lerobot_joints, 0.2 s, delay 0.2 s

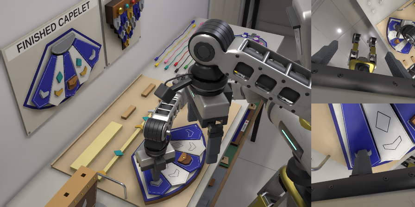R joints 65 39 -67 105 -107 101 140, 432 -161 881, 0 0 -100, -98 -18 0, 0. L joints 157 10 -129 63 -25 107 -141, 393 95 1299, 0 0 -100, 0 -100 0, 110. Torso joints 384. Base. Camera 587 583 1800, -16 -76 -63, -98 21 0
{"right_j1.pos": 64.7, "right_j2.pos": 39.2, "right_j3.pos": -66.7, "right_j4.pos": 104.5, "right_j5.pos": -107.5, "right_j6.pos": 101.1, "right_j7.pos": 139.6, "right_grip.pos": 0, "left_j1.pos": 156.7, "left_j2.pos": 10.0, "left_j3.pos": -129.0, "left_j4.pos": 63.0, "left_j5.pos": -25.3, "left_j6.pos": 107.4, "left_j7.pos": -140.7, "left_grip.pos": 100, "t1.pos": 383.8, "forward.pos": 0.0, "left.pos": 0.0, "turn_left.pos": 0.0}

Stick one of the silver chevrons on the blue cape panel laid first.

{"right_j1.pos": 64.4, "right_j2.pos": 39.1, "right_j3.pos": -66.8, "right_j4.pos": 104.4, "right_j5.pos": -107.7, "right_j6.pos": 100.8, "right_j7.pos": 139.5, "right_grip.pos": 0, "left_j1.pos": 156.7, "left_j2.pos": 10.0, "left_j3.pos": -129.0, "left_j4.pos": 62.9, "left_j5.pos": -25.3, "left_j6.pos": 107.4, "left_j7.pos": -140.8, "left_grip.pos": 100, "t1.pos": 383.8, "forward.pos": 0.0, "left.pos": 0.0, "turn_left.pos": 0.0}
